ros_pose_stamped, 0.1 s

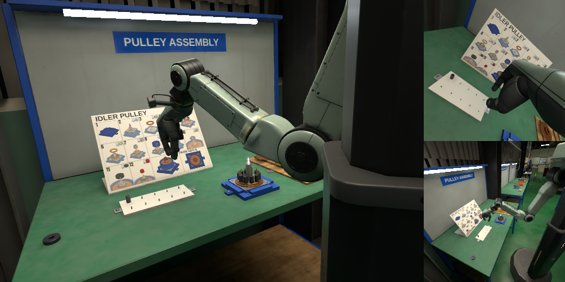R 299 536 146, 3 3 -100, 64 77 4, 12, tips 19 34 149, 20 78 150, 8 53 89, -13 49 79. Base. Camera -360 150 352, 91 34 -23, 33 -94 -7
pose: {position: {x: 0.2993, y: 0.5356, z: 0.1456}, orientation: {x: 0.338, y: 0.941, z: 0.018, w: 0.009}}
gripper: {position: 0.0117}
thumb: {thumb_x: 0.0194, thumb_y: 0.0344, thumb_z: 0.1487}
index: {index_x: 0.0205, index_y: 0.0778, index_z: 0.1500}
middle: {middle_x: 0.0081, middle_y: 0.0526, middle_z: 0.0891}
ring: {ring_x: -0.0133, ring_y: 0.0486, ring_z: 0.0792}
base: {forward: 0.0000, left: 0.0000, turn_left: 0.000}

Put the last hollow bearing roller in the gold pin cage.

pose: {position: {x: 0.2739, y: 0.5795, z: 0.1325}, orientation: {x: 0.329, y: 0.944, z: 0.022, w: 0.008}}
thumb: {thumb_x: 0.0190, thumb_y: 0.0347, thumb_z: 0.1487}
index: {index_x: 0.0209, index_y: 0.0783, index_z: 0.1499}
middle: {middle_x: 0.0080, middle_y: 0.0528, middle_z: 0.0889}
ring: {ring_x: -0.0133, ring_y: 0.0486, ring_z: 0.0785}
